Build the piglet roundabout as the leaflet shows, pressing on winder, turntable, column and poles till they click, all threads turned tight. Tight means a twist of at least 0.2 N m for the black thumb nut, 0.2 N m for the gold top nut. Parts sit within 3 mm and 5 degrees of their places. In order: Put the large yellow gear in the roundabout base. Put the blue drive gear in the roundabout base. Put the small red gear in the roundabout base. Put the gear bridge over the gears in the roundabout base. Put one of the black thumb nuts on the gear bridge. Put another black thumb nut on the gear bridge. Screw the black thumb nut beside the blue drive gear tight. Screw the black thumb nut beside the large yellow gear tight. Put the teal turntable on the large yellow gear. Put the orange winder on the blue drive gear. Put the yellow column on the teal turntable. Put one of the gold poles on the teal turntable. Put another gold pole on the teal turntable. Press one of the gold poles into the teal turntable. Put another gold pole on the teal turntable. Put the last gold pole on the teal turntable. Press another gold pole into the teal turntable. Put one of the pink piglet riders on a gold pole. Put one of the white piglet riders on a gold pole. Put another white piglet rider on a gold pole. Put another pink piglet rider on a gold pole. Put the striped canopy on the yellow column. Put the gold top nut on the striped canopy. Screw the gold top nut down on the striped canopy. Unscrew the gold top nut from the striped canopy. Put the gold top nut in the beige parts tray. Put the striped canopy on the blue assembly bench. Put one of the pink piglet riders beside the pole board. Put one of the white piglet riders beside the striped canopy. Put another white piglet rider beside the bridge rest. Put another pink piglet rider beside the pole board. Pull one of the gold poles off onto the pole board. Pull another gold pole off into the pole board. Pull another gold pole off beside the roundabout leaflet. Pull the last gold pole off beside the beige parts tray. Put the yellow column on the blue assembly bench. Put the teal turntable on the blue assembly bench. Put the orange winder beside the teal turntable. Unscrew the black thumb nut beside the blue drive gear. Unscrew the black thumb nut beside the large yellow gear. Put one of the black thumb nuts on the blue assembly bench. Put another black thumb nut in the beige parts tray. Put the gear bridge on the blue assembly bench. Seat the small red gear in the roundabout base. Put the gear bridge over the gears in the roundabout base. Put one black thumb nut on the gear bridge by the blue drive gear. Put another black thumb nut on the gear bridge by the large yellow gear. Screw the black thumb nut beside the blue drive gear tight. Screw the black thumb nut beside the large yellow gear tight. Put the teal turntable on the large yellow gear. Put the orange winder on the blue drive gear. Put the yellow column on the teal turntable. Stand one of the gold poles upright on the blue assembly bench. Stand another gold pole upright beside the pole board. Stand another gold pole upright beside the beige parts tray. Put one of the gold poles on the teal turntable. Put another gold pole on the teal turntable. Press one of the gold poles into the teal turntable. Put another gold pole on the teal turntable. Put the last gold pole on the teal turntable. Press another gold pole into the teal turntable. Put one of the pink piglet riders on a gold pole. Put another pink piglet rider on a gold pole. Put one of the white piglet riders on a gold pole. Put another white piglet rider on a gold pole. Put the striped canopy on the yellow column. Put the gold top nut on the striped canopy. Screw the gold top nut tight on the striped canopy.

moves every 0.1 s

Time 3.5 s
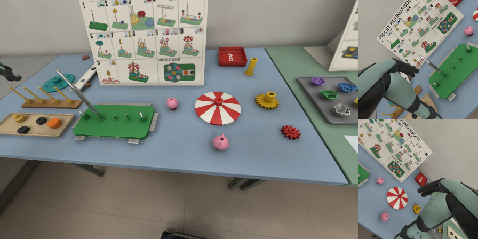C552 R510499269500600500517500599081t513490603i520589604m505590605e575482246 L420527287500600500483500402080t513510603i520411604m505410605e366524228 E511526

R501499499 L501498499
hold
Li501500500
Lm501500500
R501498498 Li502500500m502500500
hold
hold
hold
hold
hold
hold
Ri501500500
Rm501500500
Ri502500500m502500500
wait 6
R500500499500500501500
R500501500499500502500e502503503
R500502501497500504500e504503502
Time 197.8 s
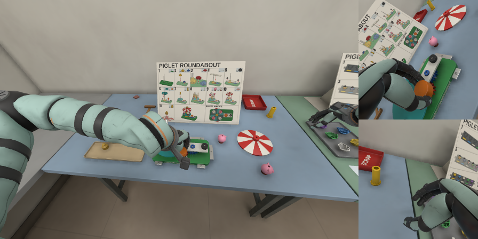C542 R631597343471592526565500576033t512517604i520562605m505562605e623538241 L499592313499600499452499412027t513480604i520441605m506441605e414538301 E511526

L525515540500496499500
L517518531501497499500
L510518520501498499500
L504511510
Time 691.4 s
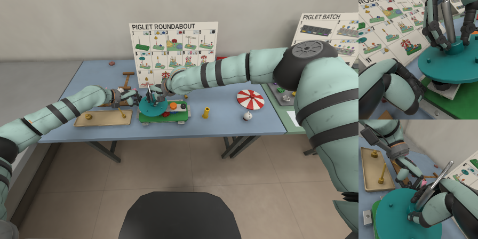C557 R470608342469594485434490575018t511527604i521554605m502560605e560538303 L453623352545589494455517412000t518463568i515461604m505463562e385574273 E501546

R502491500 L502508498
Li498491502
R501492500i496485494m498476488 Li498491502
hold
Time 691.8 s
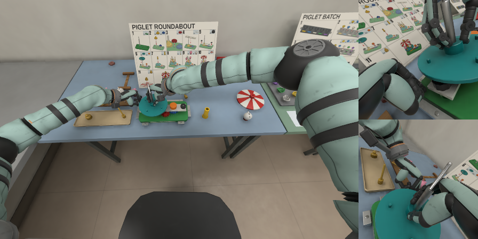C557 R470607342469594485434490575015t512528604i520552604m511559605e560538303 L453623352545589494455517412000t518463568i515461604m505463562e385574273 E501546

hold
Rt505533477i498488494m495483492
Rt502526482m495484493 Li498492502
R503500502t500515491i500493497m496489496 L502508500
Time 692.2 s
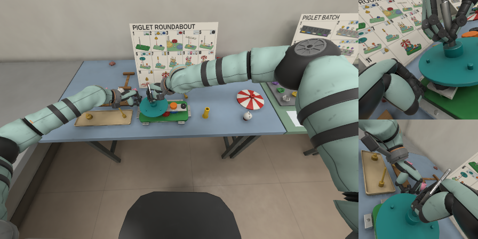C557 R470606343468594485434489575000t517544598i515549603m507552603e560537304 L453623353545589494455517412000t518463568i514460604m505463562e385575274 E501546

R502501501t497491503i502504500m498501500 Li498491502
Rt495472506i504514502m500512502 Li498490502
Rt495470506i502515502m500514502
Rt495471503i502512502m499512502
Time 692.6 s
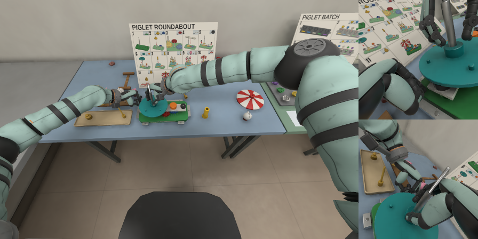C557 R470607343468594485435489575030t513520604i519562605m506563605e560537304 L453623353545589494455517412000t518463568i515461604m505463562e385575274 E501546

R501500499t498488500i501505500m499505500
Rt500497500m499500500 L501506498
L501504498i498489503
L501502499i498488503
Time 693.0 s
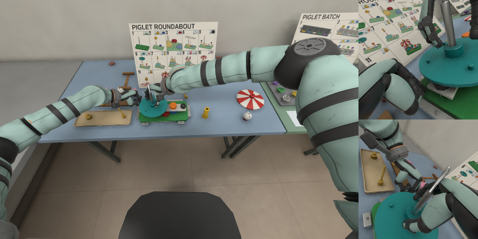C557 R470607342469594486434490575039t512513605i520565605m505565605e559537304 L452623352545589494455516412000t518463568i514460605m505463562e385574273 E501546

Rt500501500 L501500499
Li498490502
Li498491502
L501501499i499496501
hold
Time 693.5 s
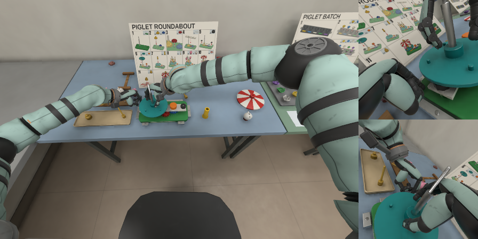C557 R470607342469594485434490575039t512513604i520565605m505565605e560537303 L452623352545589494455516412000t518463568i513453606m505463562e385574273 E501546

Li499499500
hold
R501500498 Li499500500
Li500503499
Li500501500
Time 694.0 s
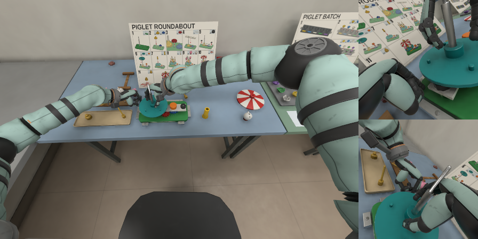C557 R470607342469594485434490575039t512513604i520565605m505565605e560537303 L452623352545589494455516412000t518463568i513454606m505463562e384574273 E501546

Li500502499
Li500504499
hold
R503496500500501501500
R507491502498503502500 Li500504499
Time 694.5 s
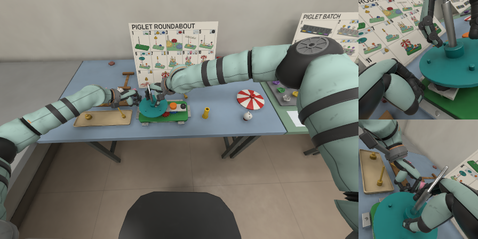C557 R470606342468593485435490576039t512513604i520565605m505565605e560536303 L452623352545589494455516412000t518463568i514455606m505463562e385574273 E501546

R510490504495505505500 Li500503499
R510493503493509508500 Li500503499
R510496502491511510500 Li501504499
R508497501490511511500 Li500503499
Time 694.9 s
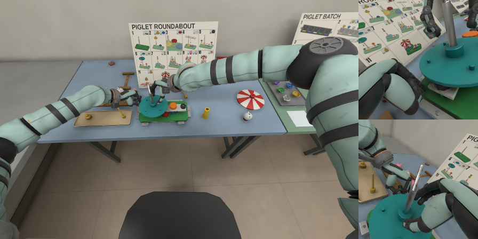C557 R474603344454586480448492585039t512513604i520565605m505565605e566536302 L452623352545589494455516412000t518463568i514459605m505463562e385574273 E501546

R508498501490512511500
R508499501490512511500 Li500503499
R507498500491511510500
R507498500492510509500 Li500504499
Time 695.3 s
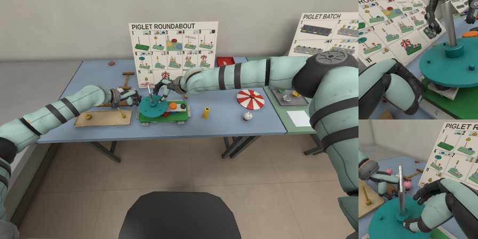C557 R476602345438575478464498593039t512513604i520565605m505565605e572542302 L452623352545589494455516412000t518463568i514459605m505463562e384574273 E501546

R505499500494507507500
R502499499
Li500503499
hold
Li500502499
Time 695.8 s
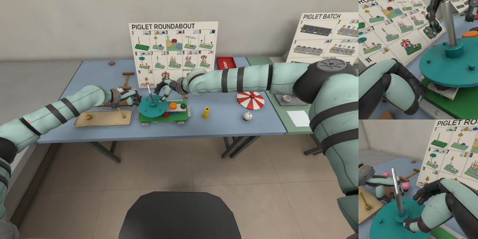C557 R477602346433571478468500595039t512513604i520565605m505565605e575546301 L452623352545589494455516412000t518463568i515461604m505463562e384574273 E501546

R501499498i500501500
Rt500495501i499507501m499493497
Rt500486501i496516501m499479483 Li500502499
Rt500480499i495521499m500473466 Li500499500
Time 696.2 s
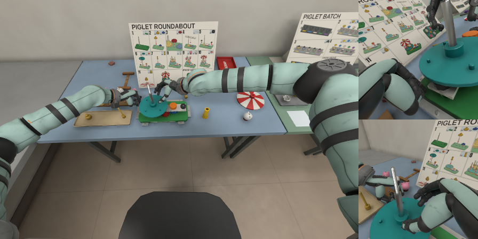C557 R477602346433571478468500595043t512508605i519572606m504556600e576546301 L452623351545589493455516412000t518463568i515463604m505463562e384574272 E501546

Rt501481498i495517498m501482466
Ri496509498m501492477
Rt500494499m501498489 Li499498501
Rm500499494
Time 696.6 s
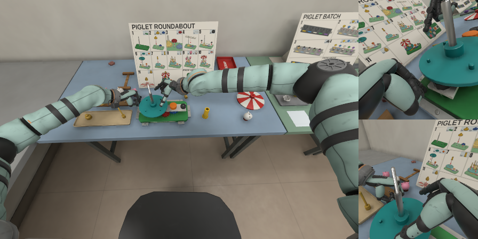C557 R477602346433571478468500595060t513490603i513588604m505537566e576546301 L452623351545589493455516412000t518463568i515462604m505463562e384574273 E501546

Li499497501
R499503498500500501500t500505501i500496501 Li499498501
R495510497t500510501i500490501
R492514495t500515501i500485501 Li499497501
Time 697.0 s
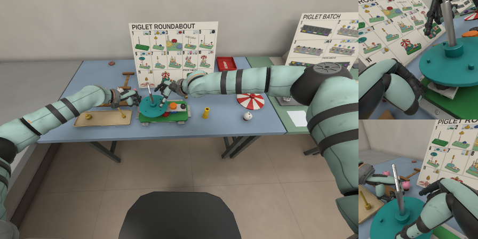C557 R476605346433571478468500595053t513494604i513584605m505537563e575549301 L452623352544589493455516412000t518463568i515461604m505463562e384574273 E501546

R488515494t500513500i500487500
R488513495500501501500t500511500i500488500
R490509495t500503500i500498500 Li499496501
R495505496t501513499i501487499m500500499
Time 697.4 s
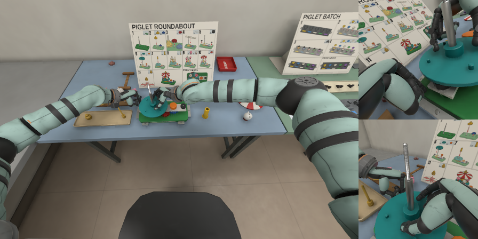C557 R471611344432570478469500595032t513508605i513569605m505537562e572557301 L452623351544589493455516412000t518463568i515461604m505463562e385574273 E501546

Rt500502500i500498500m501500500 Li499496501
R500499499500500500500t500504500i500497500m500500501
Rt500510499i500489499m500500499
R501499499t502525494i503474493m500500497 Li499495502
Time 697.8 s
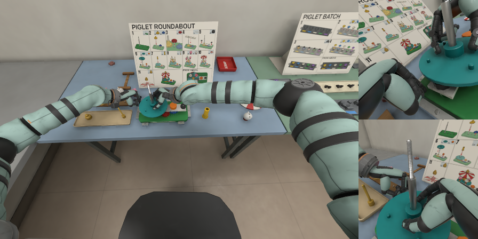C557 R470611344432570478469500595023t513514604i513563605m505536563e571558301 L452623351544589493455516412000t518463568i515462604m505463562e385574273 E501546

Rt500502500i500497500m499500500
Rt499500500i499499500m500500501
Rt501518495i501483494m500501500 Li499495502
Rt503535485i505466483m500500497
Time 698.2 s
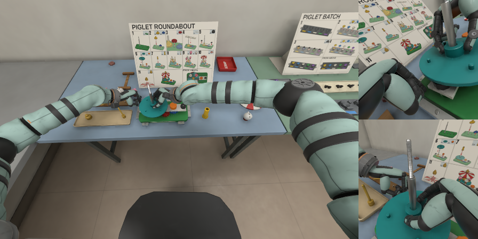C557 R470611344432570478469500595014t513520604i513556605m505537562e571558301 L452623352544589493455516412000t518463568i515461604m505463562e385574273 E501546

Rt505541478i507461476
Rm500500497 Li499495501
Rt506541478i508461476m500500497
R501498499 L502502499
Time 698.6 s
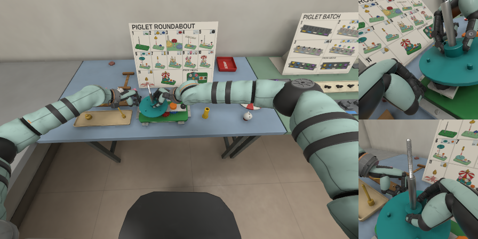C557 R470611344432570478469500595011t513523604i514556604m505537558e571558301 L452623352544589493455516412000t518463568i515460604m505463562e385574273 E501546

Rm500500497 L502503499i499494502
L502504499
L502505499
Rt505539478m500500498 L502506498
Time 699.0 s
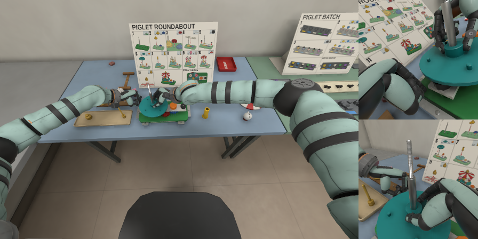C557 R470611344432570478469500595011t513523604i513556604m505537555e571558302 L452623352545589494455517412000t518463568i515461604m505463562e385574273 E501546

L502507498
Rt505538479i508461477m500501498
L503508498
Li498493502
hold
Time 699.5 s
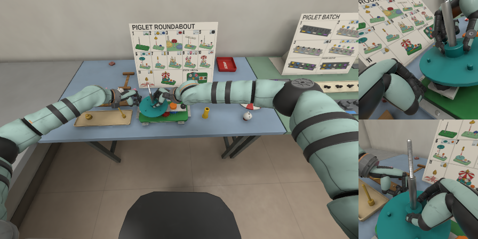C557 R470611344432570478469500595012t513523604i513556605m505538553e571558302 L452623352545589494455517412000t518463568i515461604m505463562e385575273 E501546

Rt505537480i508462477
Li498492502
hold
hold
R501498500 Li498491502
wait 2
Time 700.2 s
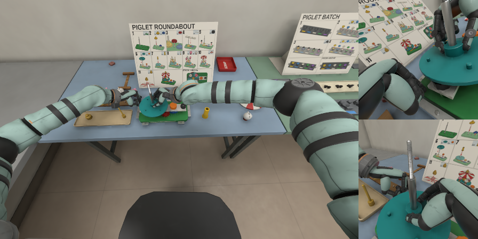C557 R470611344432570478469500595012t513523604i512556604m505538553e571558302 L452623352545589494455517412000t518463568i515461604m505463562e385575273 E501546

hold
R501498500t505536481i508462478 Li498490503
R501496500
R501495500
R501494500
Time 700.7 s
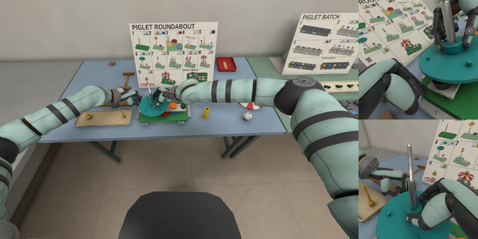C557 R470610344432570478469500595012t513523604i513556605m505538553e571557302 L452623352545589494455517412000t518463568i515461604m505463562e385575273 E501546

R502494500
R502493500 Li498490503
R502491500
R503490501 Li498489503
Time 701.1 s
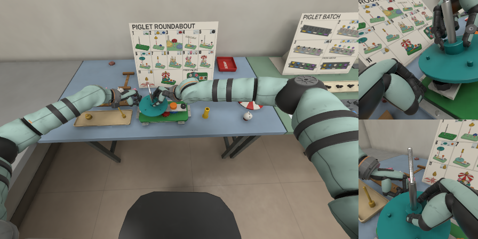C557 R471609344433571478469500595012t512523604i512556605m505538553e572556301 L453623352545589494455517412000t518463568i515461604m505463562e385574273 E501546

R503489501t506536482i508463479
R504491500i507464480 Li498488503
Rt504536482
Li498491502
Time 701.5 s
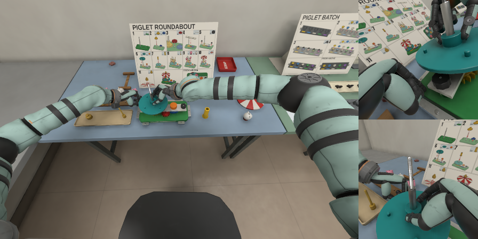C557 R471607344432570478469500595012t513523604i513556605m505538553e572555302 L453623352545589494455517412000t518463568i514460605m505463562e385575274 E501546

hold
R502499500 Li498490503
Rt503533484i506466482 L502507499i498489503
Rt502530487i505470486 L502503499
R501499500t501527489i504472488 L501499499
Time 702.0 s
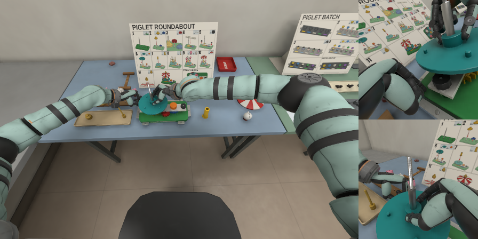C557 R471607344432570478469500595012t513523604i513556605m505538553e572555302 L452623352545589494455516412000t518463568i514459605m505463562e385574273 E501546

Rt501525491i504475490 L497494500i498491502
R501498499t501523492i504476491 L493487500i498492502
Rt501523492i503478492 L487480499i501504499
R502497498t501523492i504480492 L482475499i501507498
